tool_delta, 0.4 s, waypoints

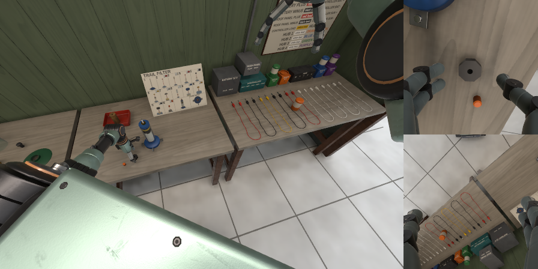R 229 195 448, 0 100 0, -93 0 37, 126, tips 0 -75 146, 12 74 147, -12 74 147. L -410 821 442, 0 100 0, 46 0 -89, 69, tips 0 43 145, 12 -42 147, -12 -42 147. Base. Camera 865, 0 81 58, 100 0 0

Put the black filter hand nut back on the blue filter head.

R500500500500500500500 L501499527500500500484t500490500i500509500m500509500 B500499500
